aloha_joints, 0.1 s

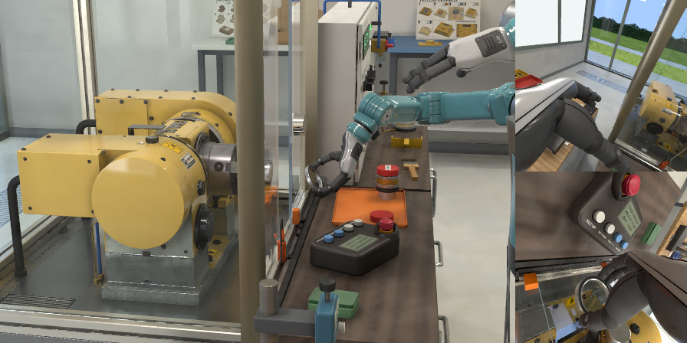R joints 77 55 -66 115 -121 64 108, 583 -232 166, 84 -23 -49, -12 80 -59, 64, tips 15 8 124, 22 87 125, 4 87 125. L joints 113 81 -37 117 97 -94 95, 401 333 519, 44 -67 -60, -82 -57 4, 96, tips 15 12 123, 21 -106 124, 4 -106 125. Torso joints 256. Base. Camera 628 1638 750, 5 -96 -29, -100 -5 -1
[1.981, 1.408, -0.643, 2.040, 1.692, -1.640, 1.655, 1.00, 0.015, 0.012, 0.123, 0.021, -0.106, 0.124, 0.004, -0.106, 0.125, 1.343, 0.965, -1.148, 2.004, -2.112, 1.115, 1.880, 0.67, 0.015, 0.008, 0.124, 0.022, 0.087, 0.125, 0.004, 0.087, 0.125, 0.256, 0.000, 0.000, 0.000]

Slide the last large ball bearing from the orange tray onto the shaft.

[1.981, 1.409, -0.643, 2.040, 1.692, -1.639, 1.654, 1.00, 0.015, 0.012, 0.123, 0.021, -0.106, 0.124, 0.004, -0.106, 0.125, 1.330, 0.912, -1.172, 2.025, -2.306, 1.086, 1.883, 0.51, 0.017, 0.036, 0.120, 0.021, 0.068, 0.123, 0.004, 0.076, 0.123, 0.256, 0.000, 0.000, 0.000]
